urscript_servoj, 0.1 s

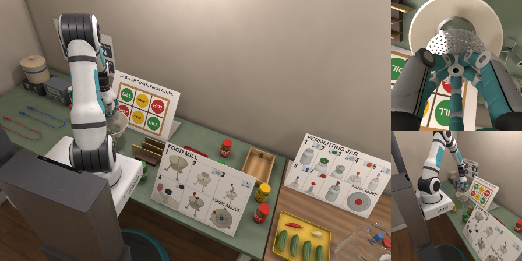R joints -31 31 112 0 37 -20, 485 254 1004, 0 0 -100, 63 77 0, 18, tips 0 -18 146, 16 -5 147, 10 13 147, -11 13 146, -17 -6 147. Torso joints 806. Base. Camera -347 -399 1924, 69 16 -71, 32 -94 10
servoj([-0.5342, 0.5449, 1.9467, 0.0066, 0.6456, -0.3568])
rq_move(226)
set_thumb([0.000, -0.018, 0.146])
set_index([0.016, -0.005, 0.147])
set_middle([0.010, 0.013, 0.147])
set_ring([-0.011, 0.013, 0.146])
set_little([-0.017, -0.006, 0.147])
set_torso([0.806])
set_base([0.000, 0.000, 0.0000])

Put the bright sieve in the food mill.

servoj([-0.5341, 0.5501, 1.9476, 0.0066, 0.6392, -0.3570])
rq_move(250)
set_thumb([0.000, -0.009, 0.142])
set_index([0.003, -0.003, 0.140])
set_middle([0.003, 0.002, 0.141])
set_ring([-0.006, 0.002, 0.140])
set_little([-0.003, -0.003, 0.140])
set_base([0.000, 0.000, 0.0001])
